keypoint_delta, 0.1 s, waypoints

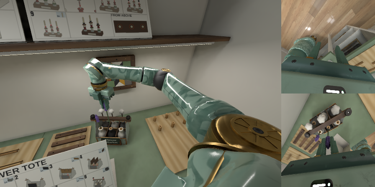R -189 357 401, -1 100 0, 95 1 -30, 14. L -606 450 -270, -1 100 -1, -75 0 66, 48. Base. Head -45 34. Camera 1465, 0 56 83, 100 0 0

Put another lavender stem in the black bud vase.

R500523498505501499496500501 L500500500501500500500500500 B500500500 E504500
